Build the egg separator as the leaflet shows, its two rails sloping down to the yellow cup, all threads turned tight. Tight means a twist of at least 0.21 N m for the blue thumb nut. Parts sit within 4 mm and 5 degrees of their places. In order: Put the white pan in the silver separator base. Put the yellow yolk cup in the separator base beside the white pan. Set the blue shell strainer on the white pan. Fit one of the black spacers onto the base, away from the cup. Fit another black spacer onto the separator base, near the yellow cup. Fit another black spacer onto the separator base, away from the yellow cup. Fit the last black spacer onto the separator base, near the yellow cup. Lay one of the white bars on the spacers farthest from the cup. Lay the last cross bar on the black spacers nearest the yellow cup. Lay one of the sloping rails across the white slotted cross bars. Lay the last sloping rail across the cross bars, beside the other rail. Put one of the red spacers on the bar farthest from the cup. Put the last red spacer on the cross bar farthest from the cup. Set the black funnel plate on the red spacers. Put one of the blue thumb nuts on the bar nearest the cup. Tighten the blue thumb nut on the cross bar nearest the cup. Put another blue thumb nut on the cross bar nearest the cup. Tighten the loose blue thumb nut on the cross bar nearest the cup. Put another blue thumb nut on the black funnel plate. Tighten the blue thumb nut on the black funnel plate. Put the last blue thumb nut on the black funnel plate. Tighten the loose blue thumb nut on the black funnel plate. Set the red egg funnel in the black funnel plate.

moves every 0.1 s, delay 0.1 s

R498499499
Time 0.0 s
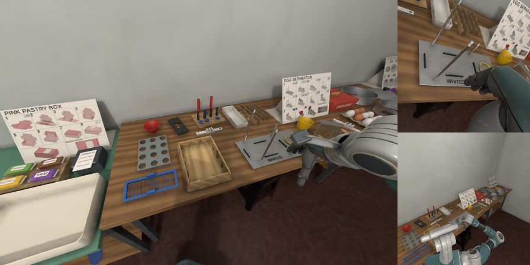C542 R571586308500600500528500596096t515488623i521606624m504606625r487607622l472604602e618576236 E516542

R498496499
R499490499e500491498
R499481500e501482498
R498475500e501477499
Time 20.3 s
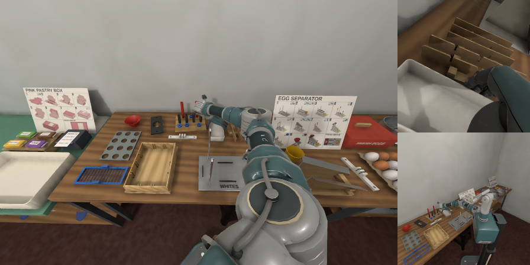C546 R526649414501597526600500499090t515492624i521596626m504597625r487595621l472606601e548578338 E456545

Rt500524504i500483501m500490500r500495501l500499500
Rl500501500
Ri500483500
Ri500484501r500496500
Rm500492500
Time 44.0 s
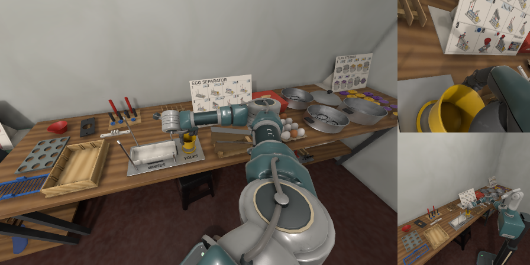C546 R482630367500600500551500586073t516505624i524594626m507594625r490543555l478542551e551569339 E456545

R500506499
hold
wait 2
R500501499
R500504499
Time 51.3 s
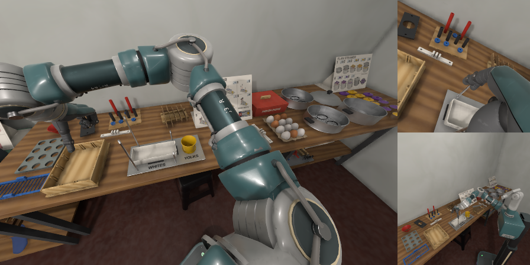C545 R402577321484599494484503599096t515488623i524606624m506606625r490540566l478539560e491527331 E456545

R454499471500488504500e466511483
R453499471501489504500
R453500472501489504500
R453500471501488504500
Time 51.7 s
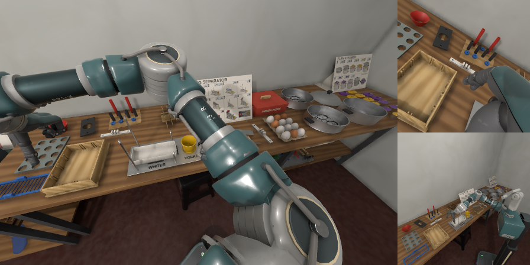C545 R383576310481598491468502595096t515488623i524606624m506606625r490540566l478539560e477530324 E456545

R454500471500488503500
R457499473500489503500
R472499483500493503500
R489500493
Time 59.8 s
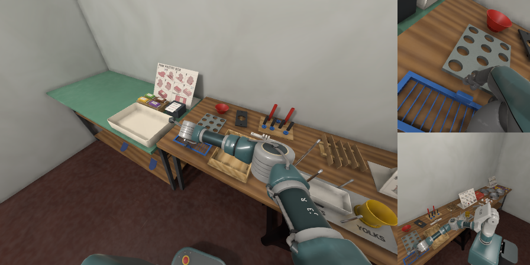C545 R485645380478597513550500586096t515488623i524606624m506606625r490540566l478539560e548581301 E516545

R500511499
R500510499
R499506499
R499502499
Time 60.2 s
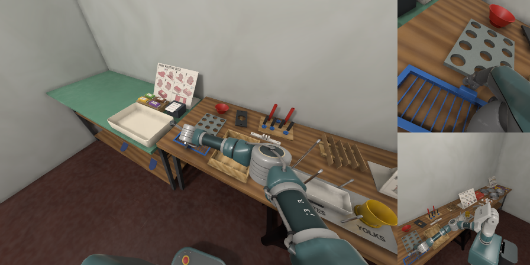C545 R486650380477597513550500586096t515488623i524606624m506606625r490540566l478539560e547583300 E516545

hold
hold
Rt500507501i500495501m500493500
Rt500513501i500489501m500488500
Rt500508501i500488500m500488500
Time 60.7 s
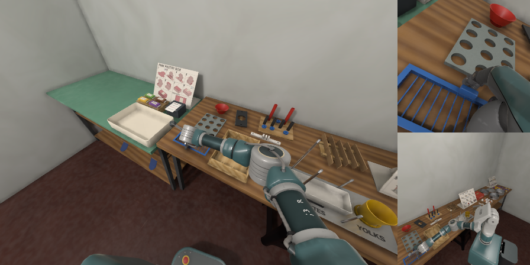C545 R485650380477597513550500586096t515491623i524602625m506602625r490540566l478539560e547583300 E516545

Rt500500501i499500500m500499500
Rt501517505i499495502m500493501r500500499l501500499
Rt501536505i499486503m500486500r500500497l501500497
Rt501547500i499477503m499477499
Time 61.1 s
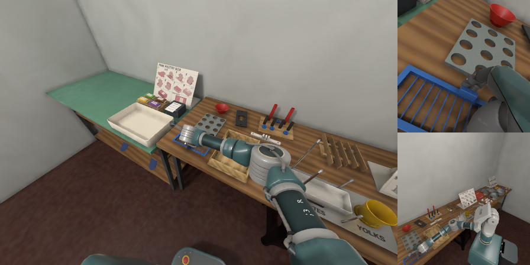C545 R485650380477597513550500586089t515495625i524599626m507599625r490540565l479539559e547583300 E516545

Ri499476502m499476498r500500497l501500497
Rr500500497l501501497
Rm500476498
Rr500500497l500500498
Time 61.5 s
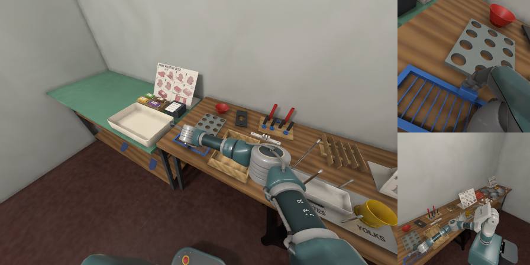C545 R485650380477597513550500586087t515497626i524599626m506599625r490540561l479540555e547583300 E516545

Rl500500498
Rr500501497l500500498
E498500
Rr500501498l500501499 E483500
E454500
E418500
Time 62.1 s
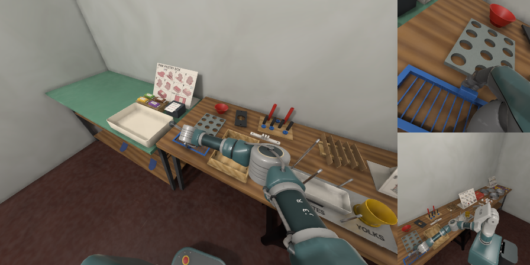C545 R484650380477597513549500587087t515497626i524599626m507599625r490541557l479540552e546583301 E515545

Rt501542499r500501499l500501499 E386500
E366500
E362500
E375500
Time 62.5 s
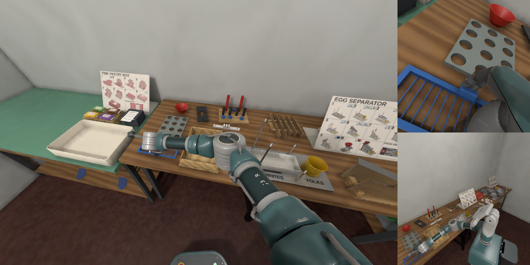C545 R428650363474597503513500599086t515497625i524599626m507599625r490542556l478541551e516583314 E493545

E404500
E441500
hold
hold
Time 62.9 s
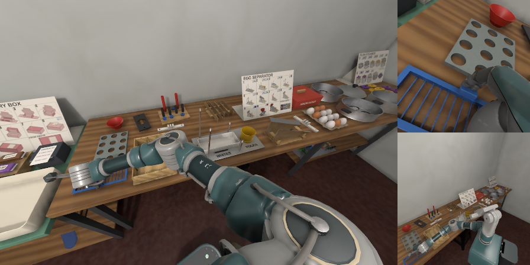C545 R377650320475597492468500595086t515497625i524598626m507599625r490542556l478542551e477583313 E467545

hold
hold
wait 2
R501492499
R500482499
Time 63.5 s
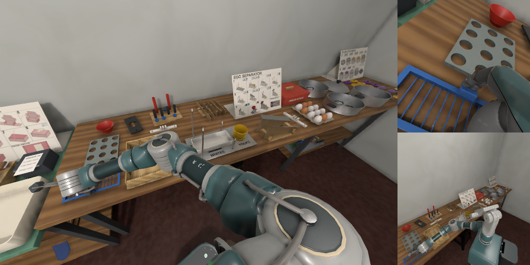C545 R374650315476597491465500594086t515497625i524598626m507599625r490542556l478542551e474583312 E465545

R500464499
R500450498
R500441499
R501441499
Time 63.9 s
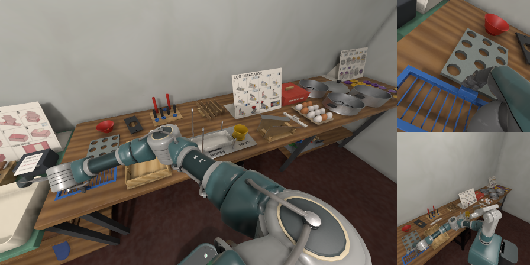C545 R374638315476597491465500594086t515497625i524598626m507599625r490542556l478542551e475577315 E465545

R501441498
R500441498e499473504
R500442498
R500442498
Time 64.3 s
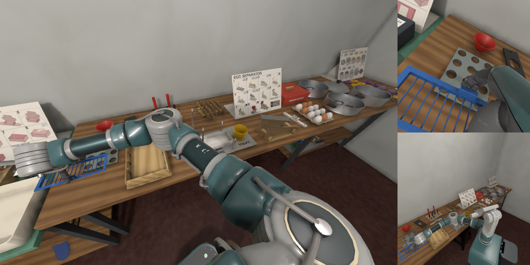C545 R374614315476597491465500594086t515497625i524598626m507599625r490542556l478542551e475565319 E465545

R500441498
R501441498e498457497
R502441499t501541499i499476501m499475498r499501500e500465497
R506443501
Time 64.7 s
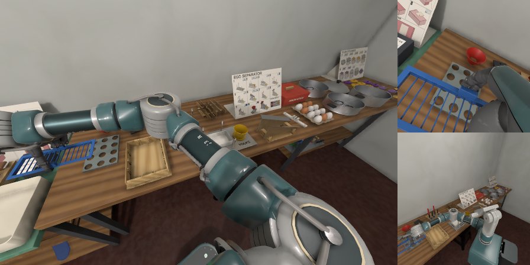C545 R374591315476597491465500594086t515497625i524598626m507599625r490542556l478542551e475551319 E465545

R519453506
R534464514
R547480519
R552491521
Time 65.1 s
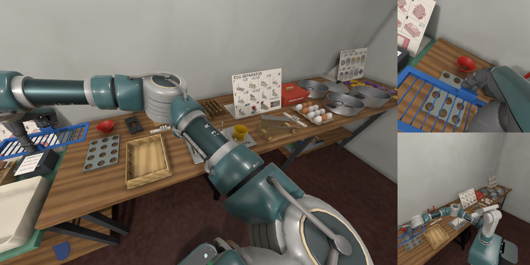C545 R381571318476597492465499594086t514496625i524597626m507597625r490543556l478542551e481541322 E465545

R553498522
R553500522e551510525
R553501522
R553500521
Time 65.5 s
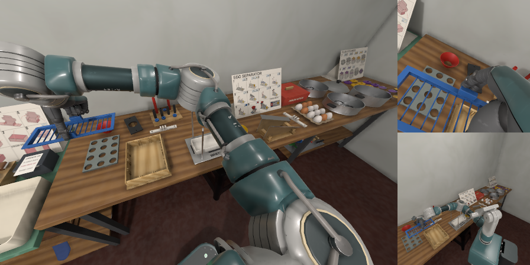C545 R401569327475597492465499594086t514496625i524597626m507597625r490543556l478542551e499542333 E465545

R553500521
R553500521
R553500522499499499500
R552499522
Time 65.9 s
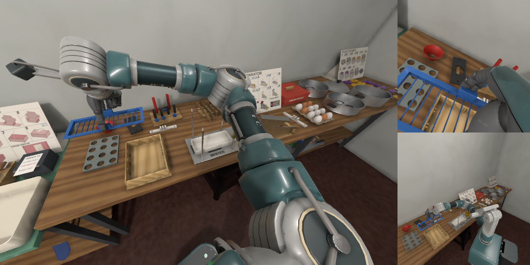C545 R423569336475597492465499594086t514496625i524597626m507597625r490543556l478542551e521545338 E465545

R552499521
R553499521
R553500521500500500500
R553499522
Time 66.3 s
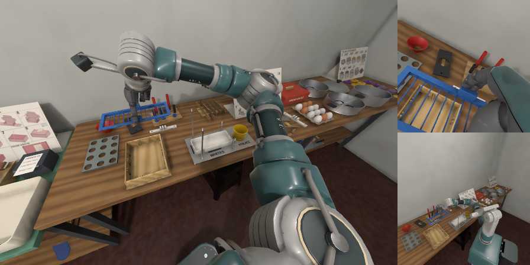C545 R444569345476597491464500593086t514496625i524597626m507597625r490543556l478542551e543548338 E465545

R553499522t503542500m499477499
R553499521
R553499521
R553499521
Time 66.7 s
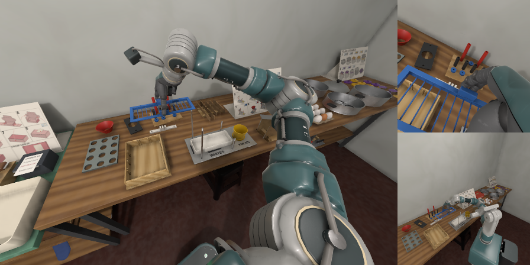C546 R466569355476597491464500593086t514496625i524597626m506597626r490543556l478542551e564551332 E465545

R553499522
R553500522
R553499521
R552500521
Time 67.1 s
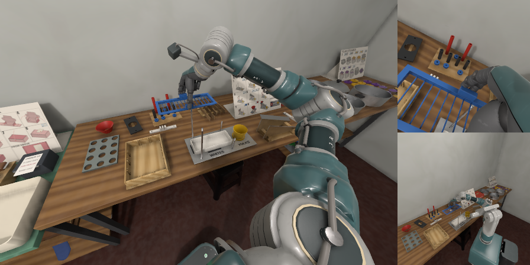C545 R487569365476597491464500593086t515495625i524597626m506597626r490543556l478542551e581553322 E465545

R552503521
R550509520
R540525515
R527540510
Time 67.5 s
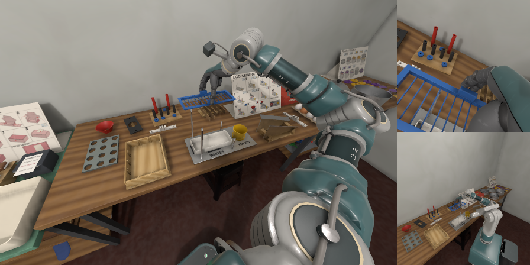C545 R508571374476597491464500593086t515495625i524597626m506597626r490543556l478542551e592554312 E465545

R512552505
R504556502
R500558500
R500557499
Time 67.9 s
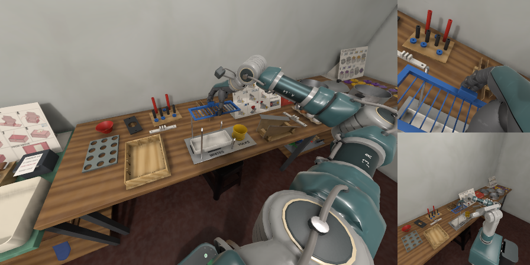C545 R515590377476597491464500593086t515495625i524597626m506597626r490543556l478542551e598555305 E465545

R500557498
R500556498501501500500
R500550499
R499541499
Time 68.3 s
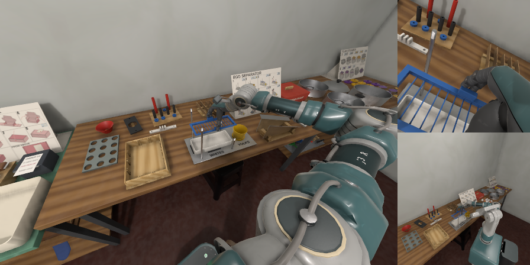C545 R515613377476597491464500593086t515495625i524597626m506597626r490543556l478542551e598556305 E465545

R499531499
R500524499
R500518498
R500514498
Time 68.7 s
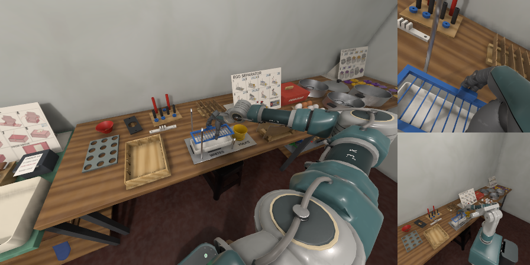C545 R515627377476597491465500594086t515495625i524597626m506597626r490543556l478542551e596557307 E465545

R499511499
R500511499
hold
R500502498t502541500m499477498
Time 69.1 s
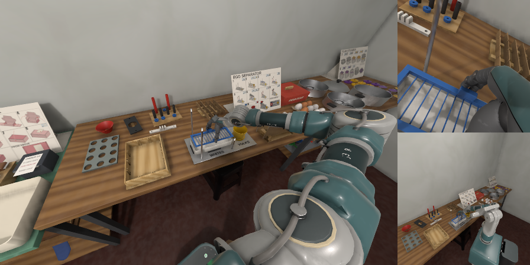C545 R515633377476597491465500594086t515495625i524597626m506597626r490543556l478542551e595559308 E465545

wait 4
R499499498
hold
hold
R499499498
hold
hold
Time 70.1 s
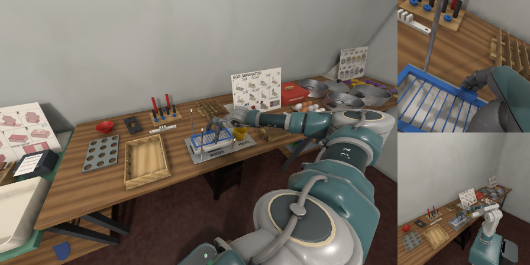C545 R515634377476597491465500594086t515495625i524597626m506597626r490543556l478542551e595559308 E465545

R499501498
R499503498
R499505498500500499500
R499505498
R499505498501500499500
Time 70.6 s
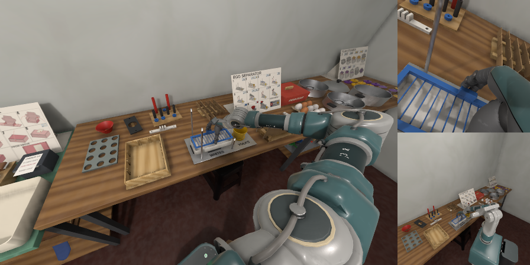C545 R515635377476597491465500594086t515495625i524597626m506597626r490543556l478542551e595559309 E465545

R499505498
R499506497t501540500i498476501
R499506497501500499500
R499505498
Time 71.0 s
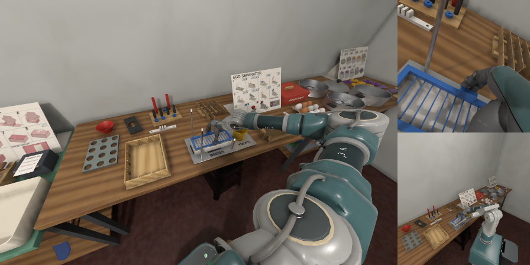C545 R514637377477597492465500594086t515495625i524597626m506597626r490543556l478542551e594560309 E465545

R498505498
R499505498500501499500
hold
R500499499500500500500
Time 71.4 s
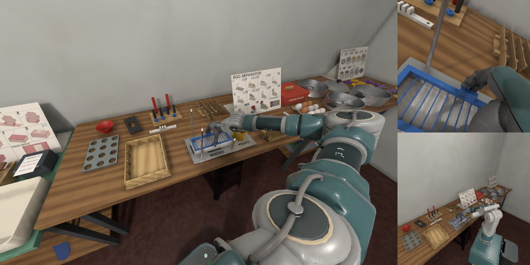C545 R514639377478597493465499594086t514495625i523597626m506597626r490543556l478542551e594560310 E465545

R500499499
hold
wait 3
Rt501538501i499478502m500479499
R500500498t500518502i500490501m500490500
